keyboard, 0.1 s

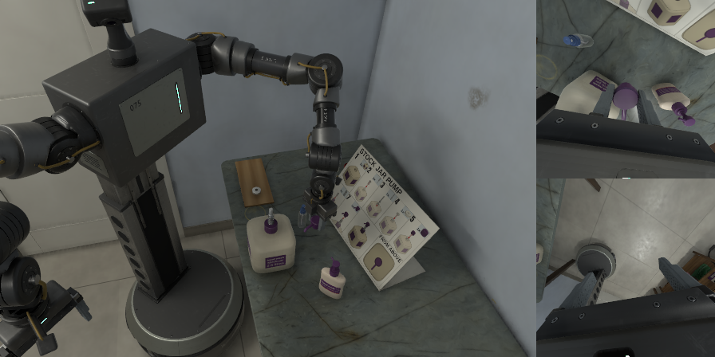R -387 724 299, 0 100 0, -56 0 -83, 110. L 159 1002 800, -1 100 1, 55 1 -83, 38. Base. Camera 1189, 0 71 71, 100 0 0

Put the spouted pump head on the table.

L> d3 f21 q3 x10
